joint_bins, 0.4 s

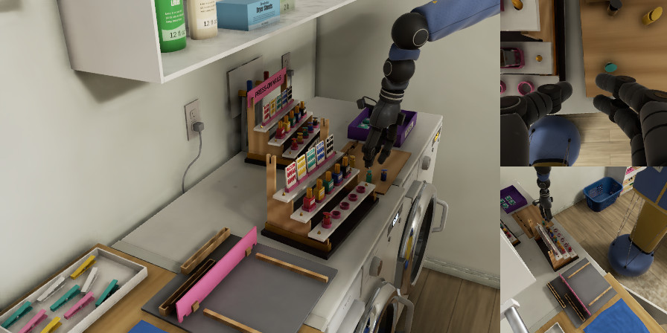R joints 112 51 -125 105 -63 2 -122, 790 -381 113, 16 3 -99, -12 -99 -4, 27, tips 0 -26 177, 15 24 178, -15 24 178. Torso joints 737. Camera 431 815 720, 48 -75 -46, -85 -53 -4

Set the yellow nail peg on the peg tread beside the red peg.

110 127 134 80 130 137 110 44 128 128 128 128 128 128 128 128 128 128
